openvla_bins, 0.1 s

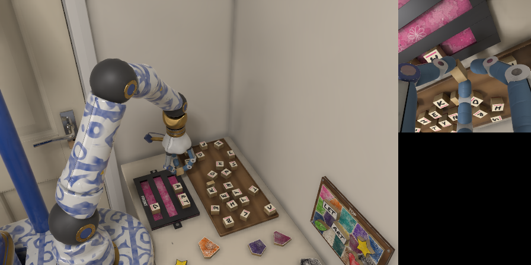R -69 114 1254, 1 78 63, 60 -51 62, 24, tips 0 -21 146, 14 9 144, -19 12 146. Camera 934, -1 -79 -62

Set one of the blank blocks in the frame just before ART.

126 133 129 128 130 129 16 128 128 128 128 128 128 128 128 128
